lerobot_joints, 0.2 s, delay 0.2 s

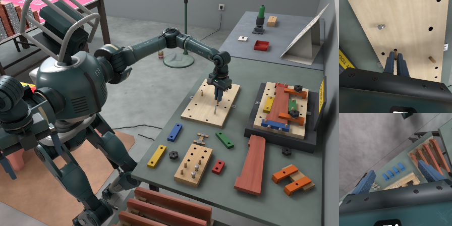R joints 158 66 -124 99 -60 115 -133, 350 -377 1087, 1 0 -100, 26 97 1, 110. L joints 114 67 -119 82 -80 85 -98, 476 465 843, 0 0 -100, -94 35 0, 9. Torso joints 254. Base. Camera 926 -588 1605, -46 65 -60, 83 56 -3
{"right_j1.pos": 158.5, "right_j2.pos": 65.8, "right_j3.pos": -124.2, "right_j4.pos": 99.1, "right_j5.pos": -59.9, "right_j6.pos": 114.8, "right_j7.pos": -133.1, "right_grip.pos": 100, "left_j1.pos": 114.1, "left_j2.pos": 66.8, "left_j3.pos": -119.3, "left_j4.pos": 81.6, "left_j5.pos": -79.7, "left_j6.pos": 84.8, "left_j7.pos": -98.5, "left_grip.pos": 8, "t1.pos": 253.5, "forward.pos": 0.0, "left.pos": 0.0, "turn_left.pos": 0.0}

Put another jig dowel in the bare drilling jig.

{"right_j1.pos": 158.5, "right_j2.pos": 65.8, "right_j3.pos": -124.2, "right_j4.pos": 99.1, "right_j5.pos": -59.9, "right_j6.pos": 114.8, "right_j7.pos": -133.1, "right_grip.pos": 100, "left_j1.pos": 112.6, "left_j2.pos": 66.7, "left_j3.pos": -119.5, "left_j4.pos": 81.5, "left_j5.pos": -79.9, "left_j6.pos": 83.1, "left_j7.pos": -98.5, "left_grip.pos": 0, "t1.pos": 253.5, "forward.pos": -0.1, "left.pos": 0.0, "turn_left.pos": 0.0}
